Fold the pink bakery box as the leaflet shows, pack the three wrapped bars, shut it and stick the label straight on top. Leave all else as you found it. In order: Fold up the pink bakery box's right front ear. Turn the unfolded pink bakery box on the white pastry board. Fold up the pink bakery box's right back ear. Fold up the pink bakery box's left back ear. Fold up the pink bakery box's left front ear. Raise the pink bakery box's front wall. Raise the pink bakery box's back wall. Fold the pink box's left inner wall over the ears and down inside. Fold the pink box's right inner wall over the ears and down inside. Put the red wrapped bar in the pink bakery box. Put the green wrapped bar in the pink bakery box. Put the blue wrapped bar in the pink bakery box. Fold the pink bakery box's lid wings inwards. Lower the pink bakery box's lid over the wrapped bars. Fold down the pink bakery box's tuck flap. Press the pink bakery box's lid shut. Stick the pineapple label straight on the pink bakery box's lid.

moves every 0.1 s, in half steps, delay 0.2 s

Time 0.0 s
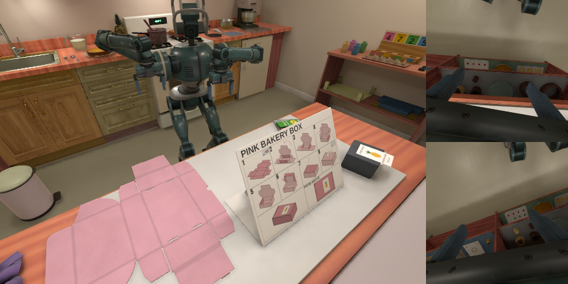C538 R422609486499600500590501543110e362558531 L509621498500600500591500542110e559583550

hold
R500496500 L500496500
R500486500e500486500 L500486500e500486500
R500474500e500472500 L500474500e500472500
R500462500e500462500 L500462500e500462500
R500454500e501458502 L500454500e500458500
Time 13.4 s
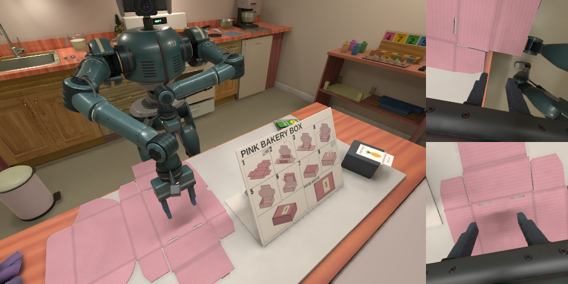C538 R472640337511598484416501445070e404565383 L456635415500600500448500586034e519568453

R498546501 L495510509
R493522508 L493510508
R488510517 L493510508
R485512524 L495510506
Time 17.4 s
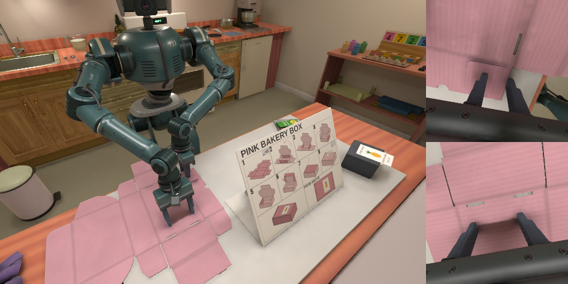C538 R470655341511598481416499445070e403571383 L470653390500600499448501585033e510579450

hold
L500506497
L498488501
L495466506
L487446520
R496510505 L480438530
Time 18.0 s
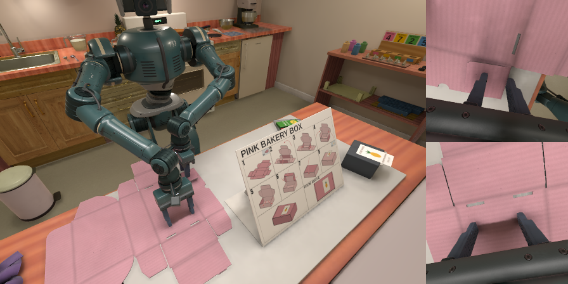C538 R470655341511598481416499445070e403571383 L470651390500600500448500586034e510578450

R496460505 L474446542
R495404506e474438492 L474456542e515484503
R482374509503500500500 L493460510e507472502
R461394518505500504500 L515472476
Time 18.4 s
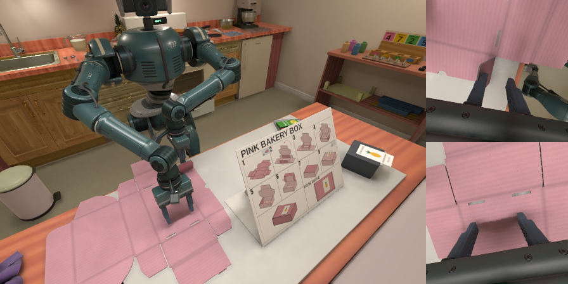C538 R469649341511598483416500445070e401569382 L465639398500600500448500586034e515571451

R443452521508500504500 L516526472
R435504524509500505500 L506582488
R457516516508500504500 L502588496
L500568500
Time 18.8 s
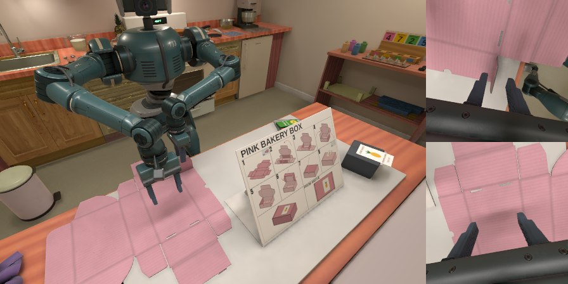C538 R460632345509599486416500446070e391556381 L467640395500600500448500585034e515569451

R500502503 L500538500
hold
L500500500
hold
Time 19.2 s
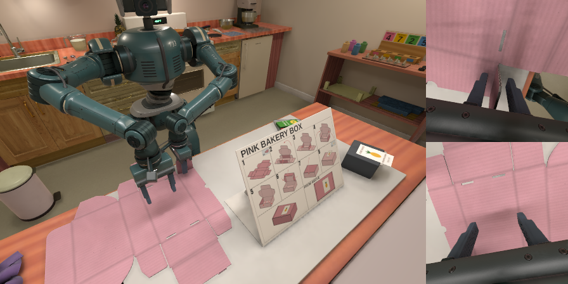C538 R456633347508599489416501446070e386556381 L467652395500600500448500585034e512577451

L500500500500500500495
L500500500
L500500500500500500495
hold
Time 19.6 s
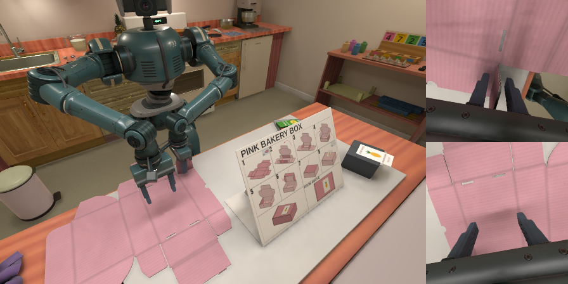C538 R456633347508599489416501446070e386556381 L467652395500600500448500586029e513577451

L500500500500500500495
hold
L500500500500500500495
hold
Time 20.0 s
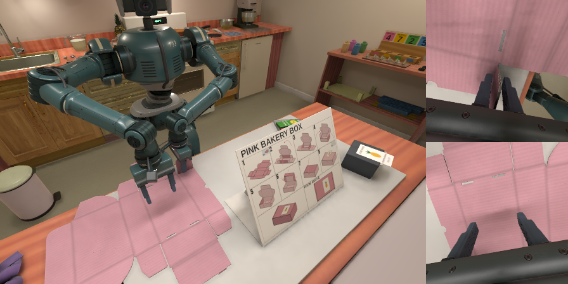C538 R456633347508599489416501446070e386556381 L467652395500600500448500586019e513577451

L500500500500500500496
hold
L500502500500500500497
hold
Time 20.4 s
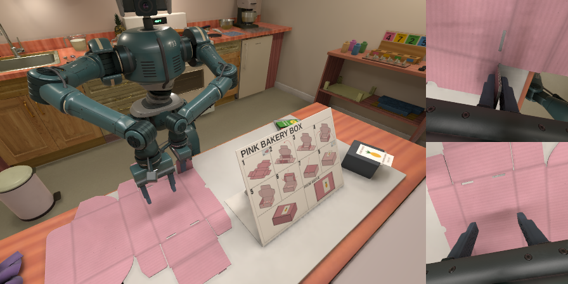C538 R456633347508599489416501446070e386556381 L467652395500600500448500586010e513577451

L500500500500500500497
L500500500
L501500502500502500500
L509498505500512500500
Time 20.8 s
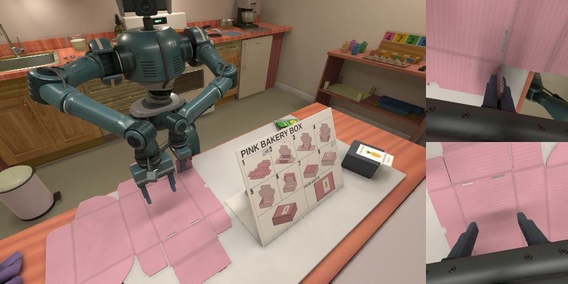C538 R456633347508599489416501446070e386556381 L467652395500600500448500585002e513577451

L520498513500524500500
L534498522500538500505
L549498528500548500500
L566498533500554500500
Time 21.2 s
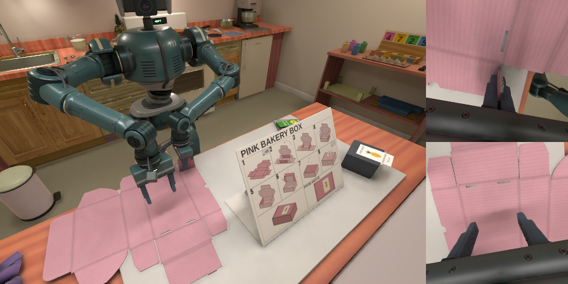C538 R456633347508599489416501446070e386556381 L470652397500600500460500592002e515577452

L578500533502558499500
L587500524502560499500
L591500513500560500500
L596500497499558498500
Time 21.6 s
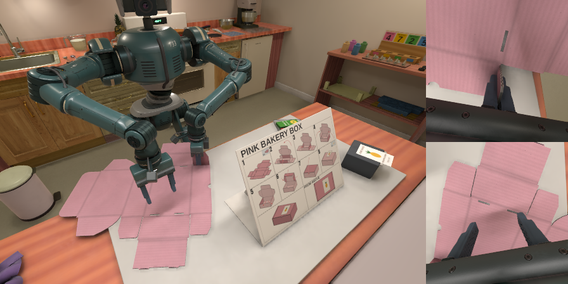C538 R456633347508599489416501446070e386556381 L485651404500600500502500600002e528575459

L595500483500558497500
L595500473502558499500
L590500466500560500500
L580500464499556498500
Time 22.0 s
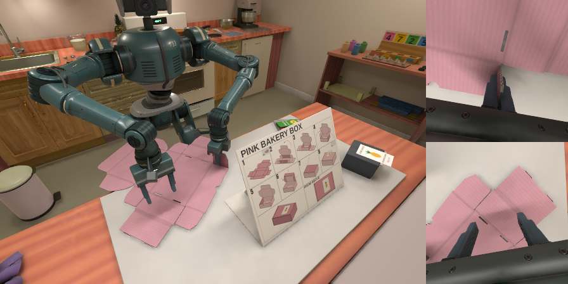C538 R456633347508599489416501446070e386556381 L506651402500600500546500589002e536573466

L568502463500556497500
L550504469502548499500
L531504478500536500500
L516502488499518498500
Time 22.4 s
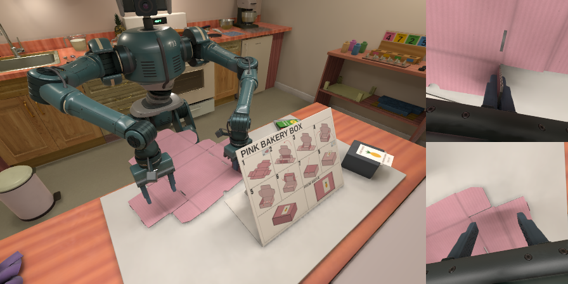C538 R456633347508599489416501446070e386556381 L522651395500600500573500568002e535575465

L504500495499506498500
hold
hold
R496536495500500500495 L500506500
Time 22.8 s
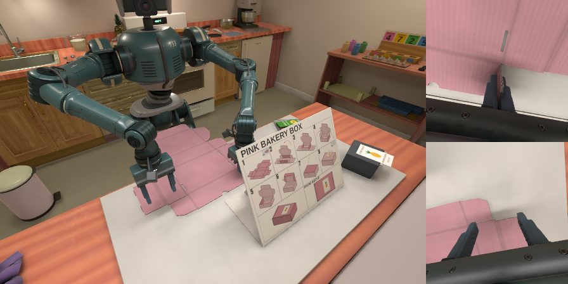C538 R456633347508599489416501446070e386556381 L526652392500600500584500555002e533576463

R494574492500498500500 L500510500
R493590490500498500495
R494584489498498501495
R494566492498498501495
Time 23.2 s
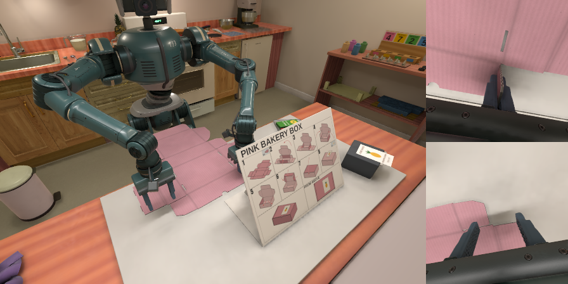C538 R455644346508599489417501445062e387560381 L526652392500600500584500555002e532576463

R498546497500500500495
R508524504500500500495
R517512509500500500495
R516504511500500500495
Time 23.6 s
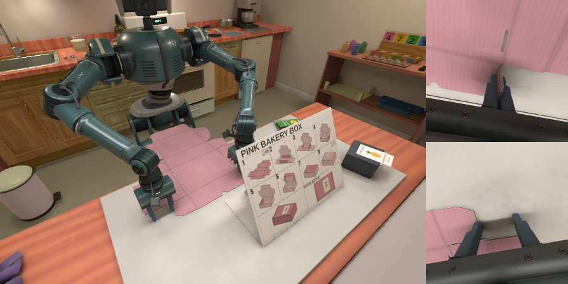C538 R454655345508599489417500444052e390568381 L526652392500600500584500555002e532576463

R515494509500500500495
R512486509500500500495
R512472506500500500495
R512462506500500500495
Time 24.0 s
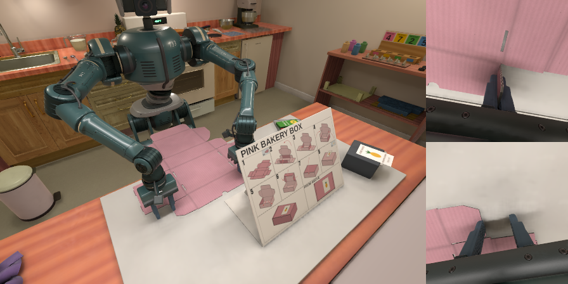C538 R457655346508599489417500444041e391568381 L526652392500600501584500555002e532576463

R517460512500500500495
R527460519
R539462525
R547474532
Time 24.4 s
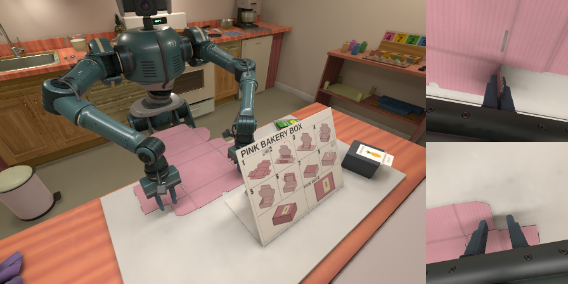C538 R460646348508599488417500444034e391564381 L526652392500600500584500555002e532576463

R552488535
R552504535e549496508 L500510500
R548518533
R542530528
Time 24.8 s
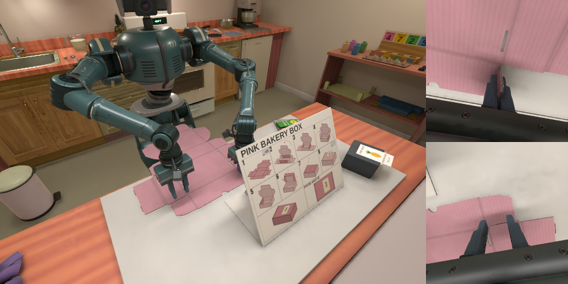C538 R471642355508599488417500444034e398561382 L526652392500600500584500555002e532576463

R534540522
R524542515
R515540509
R508532504
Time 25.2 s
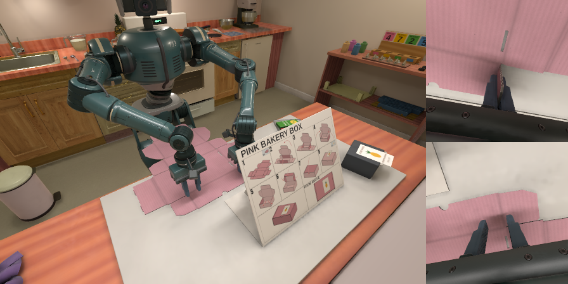C538 R479647361508599488417500444034e407564384 L526652392500600500584500555002e532576463

R504524502
hold
R500504500
hold
